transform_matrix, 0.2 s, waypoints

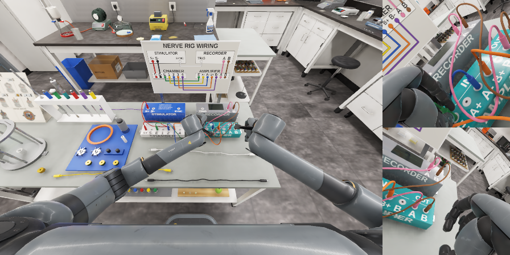R 487 -266 143, 0 0 -100, 94 -34 0, 9, tips 18 28 108, 26 64 109, 6 43 75, -13 40 67. L 596 -58 67, 17 -3 -99, -92 35 -17, 0, tips 15 -41 121, 24 -58 125, 6 -55 123, -13 -42 57. Base. Head 0 52. Camera 122 0 664, 62 0 -79, 0 -100 0
right matrix: 0.343 0.939 0.000 0.487 0.939 -0.343 -0.004 -0.266 -0.004 0.001 -1.000 0.143; gripper: 0.009; thumb: 0.018 0.028 0.108; index: 0.026 0.064 0.109; middle: 0.006 0.043 0.075; ring: -0.013 0.040 0.067
left matrix: -0.352 -0.921 0.168 0.596 -0.936 0.352 -0.031 -0.058 -0.030 -0.168 -0.985 0.067; gripper: 0.000; thumb: 0.015 -0.041 0.121; index: 0.024 -0.058 0.125; middle: 0.006 -0.055 0.123; ring: -0.013 -0.042 0.057
base: 0.000 0.000 0.000
head: 0.000 0.907

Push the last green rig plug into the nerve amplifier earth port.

right matrix: 0.343 0.939 -0.002 0.489 0.939 -0.343 -0.003 -0.266 -0.004 -0.001 -1.000 0.142; gripper: 0.010; index: 0.026 0.065 0.109; ring: -0.013 0.041 0.066
left matrix: -0.349 -0.926 0.146 0.595 -0.936 0.350 -0.022 -0.055 -0.031 -0.144 -0.989 0.054; thumb: 0.020 -0.061 0.112; index: 0.023 -0.041 0.118; middle: 0.006 -0.044 0.118
